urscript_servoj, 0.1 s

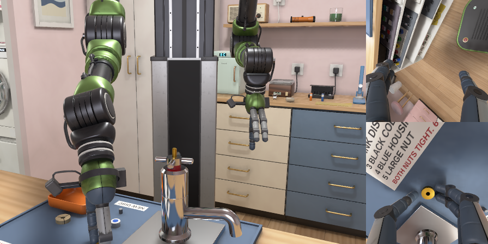R joints -7 34 39 17 -35 155, 701 -121 24, 0 0 -100, -93 -38 0, 33, tips 0 -26 145, 12 25 146, -12 24 146. L joints 0 -39 129 0 -104 0, 253 220 84, 44 0 -90, -90 0 -44, 126, tips 0 75 145, 12 -74 147, -12 -74 147. Torso joints 779. Base. Camera 1268 41 375, -97 -3 -22, -3 100 0
servoj([-0.1290, 0.5977, 0.6812, 0.2905, -0.6142, 2.7064]) # right
rq_move(187) # right
set_thumb([0.000, -0.026, 0.145]) # right
set_index([0.012, 0.025, 0.146]) # right
set_middle([-0.012, 0.024, 0.146]) # right
servoj([-0.0056, -0.6749, 2.2429, 0.0030, -1.8101, 0.0056]) # left
rq_move(0) # left
set_thumb([0.000, 0.075, 0.145]) # left
set_index([0.012, -0.074, 0.147]) # left
set_middle([-0.012, -0.074, 0.147]) # left
set_torso([0.779])
set_base([0.000, 0.000, 0.0000])

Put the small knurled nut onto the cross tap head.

servoj([-0.1285, 0.5993, 0.6747, 0.2942, -0.6094, 2.7022]) # right
rq_move(203) # right
set_thumb([0.000, -0.022, 0.145]) # right
set_index([0.012, 0.021, 0.146]) # right
set_middle([-0.012, 0.021, 0.146]) # right
servoj([-0.0057, -0.6735, 2.2427, 0.0030, -1.8116, 0.0058]) # left
